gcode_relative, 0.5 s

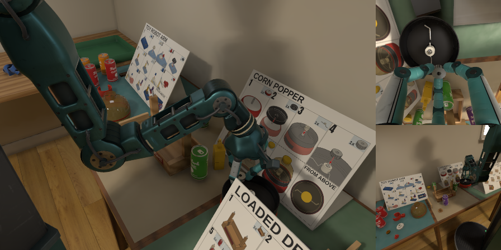R 299 -315 923, 0 1 -100, -42 91 1, 21, tips 0 -18 152, 18 10 152, -16 9 152. Base. Camera -192 -420 1455, 71 37 -60, 45 -89 -1

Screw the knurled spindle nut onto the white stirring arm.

G91 G1 X0.3 Y-20.6 Z-6.8 A0.3 B0.1 C-0.6 S7.0
